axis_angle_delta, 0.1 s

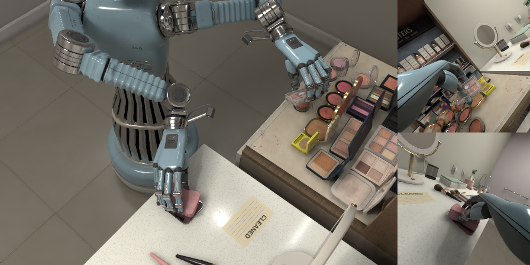R 619 262 -7, 22 25 -94, 97 -12 20, 45, tips 25 95 120, 25 157 126, 6 157 127, -12 157 122, -28 156 103. L 345 562 109, 32 22 -92, -76 -52 -39, 48, tips 17 -57 129, 27 -121 128, 9 -122 128, -11 -127 122, -28 -130 106. Camera 1083 351 934, -57 -6 -82, -11 99 0

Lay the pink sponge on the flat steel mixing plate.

right position: 0.0 0.1 -0.2; rotation: -0.35 0.82 0.46 0.3; gripper: 4.1; thumb: 0.0 0.2 -0.1; index: 0.0 -0.2 0.1; middle: 0.0 -0.1 0.1; ring: 0.0 0.0 0.0; little: 0.0 0.1 -0.1
left position: 0.0 0.0 0.0; gripper: 3.4; thumb: 0.1 -0.8 0.0; index: -0.1 0.6 0.0; middle: -0.1 0.4 -0.1; ring: 0.0 0.0 0.0; little: 0.0 0.0 0.0
